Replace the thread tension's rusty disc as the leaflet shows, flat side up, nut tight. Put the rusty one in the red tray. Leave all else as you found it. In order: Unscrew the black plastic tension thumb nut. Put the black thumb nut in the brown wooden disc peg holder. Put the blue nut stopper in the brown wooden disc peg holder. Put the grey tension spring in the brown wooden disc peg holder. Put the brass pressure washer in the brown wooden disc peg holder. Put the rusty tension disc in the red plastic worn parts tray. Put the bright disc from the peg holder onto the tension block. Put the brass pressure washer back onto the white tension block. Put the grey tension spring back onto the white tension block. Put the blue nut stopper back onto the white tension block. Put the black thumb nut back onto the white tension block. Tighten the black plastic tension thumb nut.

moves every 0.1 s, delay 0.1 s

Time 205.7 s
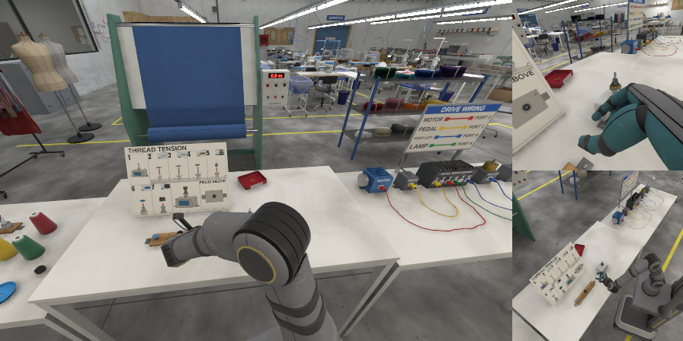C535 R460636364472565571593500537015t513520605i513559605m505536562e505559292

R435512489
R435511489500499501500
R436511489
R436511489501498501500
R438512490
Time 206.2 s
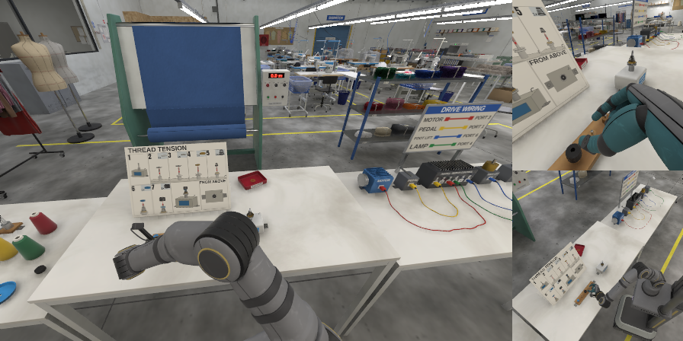C535 R430641359472565571593500537015t513520605i513559605m505536562e484576299

R444514495
R453516500
R468517507
R481517511
R490515514
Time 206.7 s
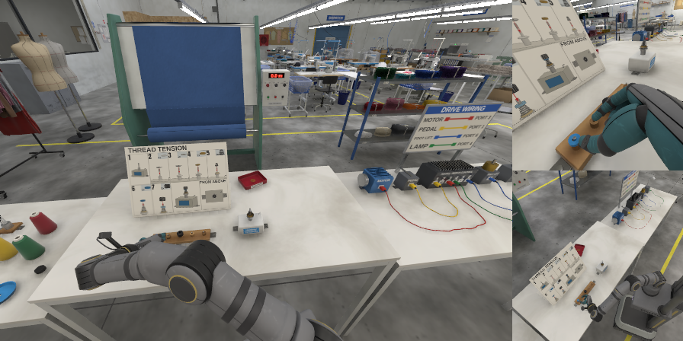C535 R409648358471564571593500538015t513520605i513559605m505536562e471595298

R494513513
R497509509
hold
hold
hold
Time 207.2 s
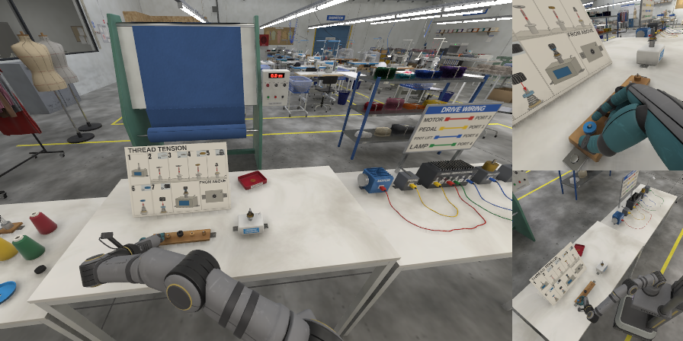C535 R407652361471564571592500538015t513520605i513559605m505536562e470600298

hold
Rt500504500i500497500
Rt500506500i500495500
Ri500495500
Rt500505500i500495500
Rt500505500i500495500
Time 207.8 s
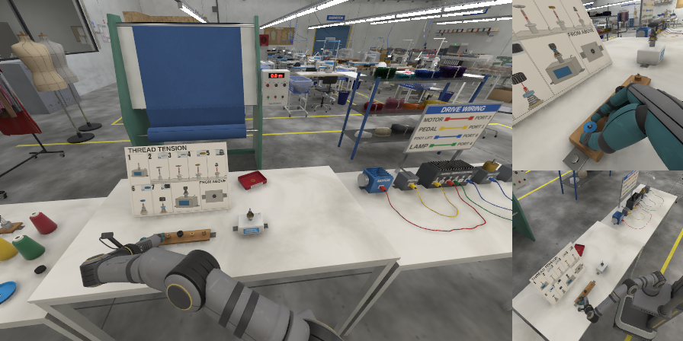C535 R407652362470564571592500538008t513525605i513555606m505536562e470600299

Rt500502500i500497500
Rt500504498i500495498m500500499
Rt501507497i501492497m500500497
R501499501i501493498
R500495501t501509498i501493498m500500497
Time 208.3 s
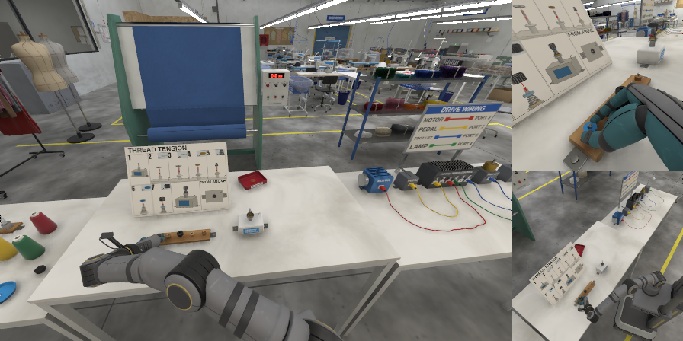C535 R407652362470564571592500538005t513526604i513552605m505537561e470600299

R500491501m500500497
R500486500t500508498
R502483500m500500497
R508480502
R517478504
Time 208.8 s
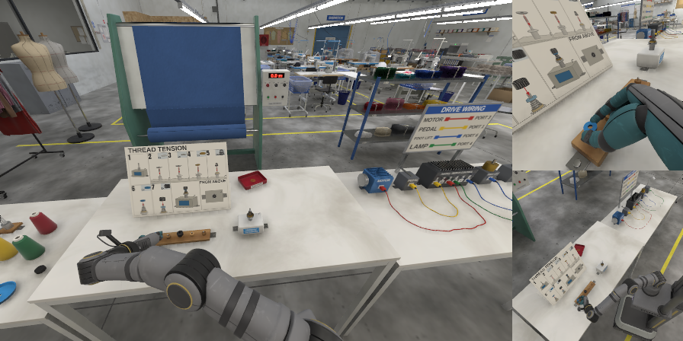C535 R407648362470564571592500539005t513527604i513552605m505537556e471597299

R532480506m500501498
R545482508
R557484510
R562485511499501500500
R565486511
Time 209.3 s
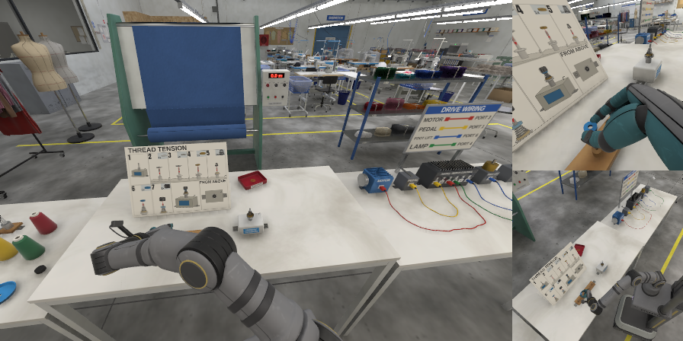C535 R420641364470564571592500539006t512527604i513552605m505538554e480582301

R566486511
R566486511
R567486511
R566486511500502500500
R566486511
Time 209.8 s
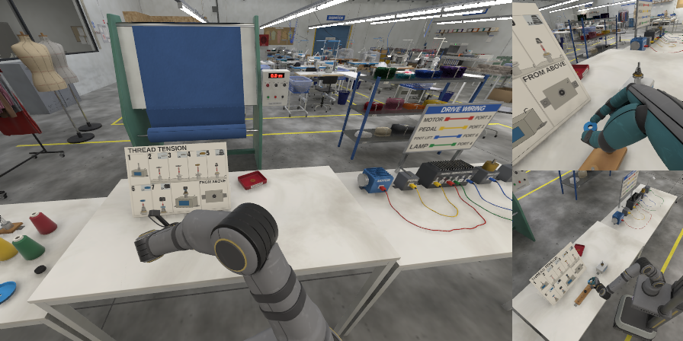C535 R447635368470564571592501539006t512527604i513552605m505538554e498565298

R566486512
R565486512
R565486512
R563486511499501499500
R559489510
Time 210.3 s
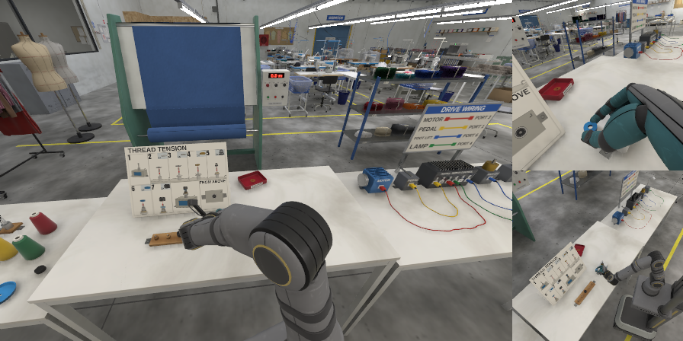C535 R474629373471564571593501537006t512527604i513552605m505538554e513556288

R551494508
R538502506500501500500
R525509505
R513509503
R505506502
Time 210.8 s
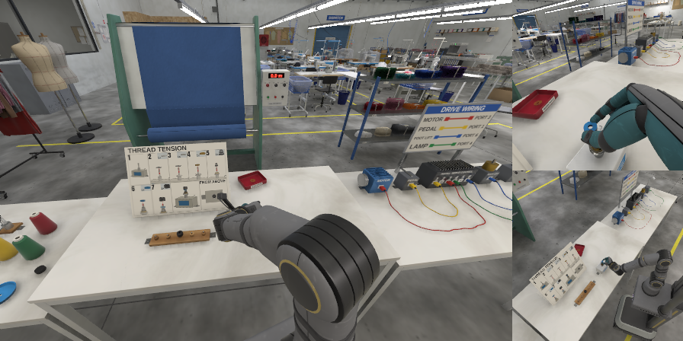C535 R494628376472564571593500537006t512527604i513552605m505538554e520553281

hold
hold
hold
R500502500
R501503500
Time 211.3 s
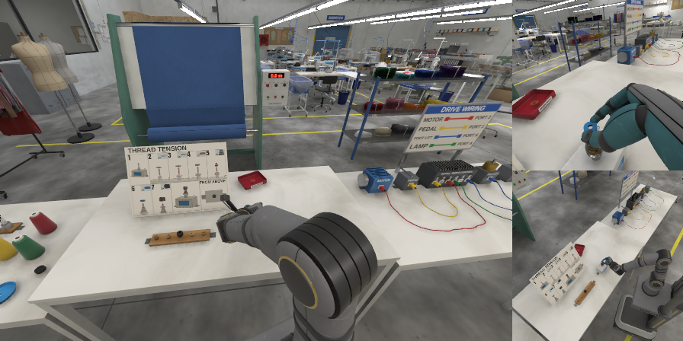C535 R495629376472564571593500536006t512527604i513552605m505538554e520553282

R501505501
R501505501
R500505501
R500505500
R500508500
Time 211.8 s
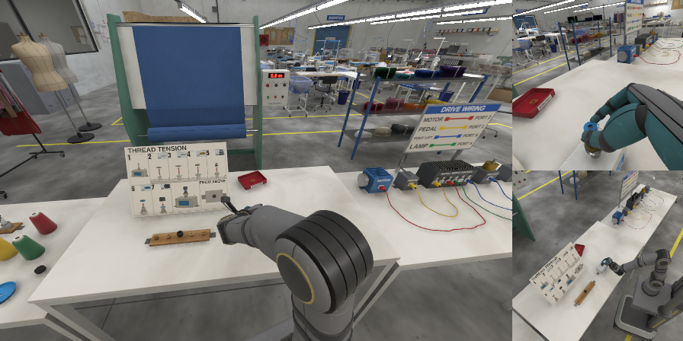C535 R495631376472564572593500536006t512527604i513552605m505538554e519553283

R501509500
R501508501
hold
hold
hold
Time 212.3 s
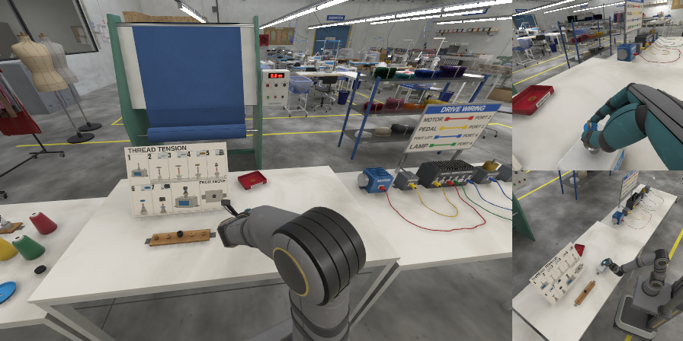C535 R495634376472564571593500536005t512527604i513553605m505538554e519554285

hold
Rt501506499i501494499
Rt500497501i500505501m500497508
Rt500485502i501516502m499506533
Rt499471500i503530500m498528547
Rt500467498i504529498m499548539
Ri502515498
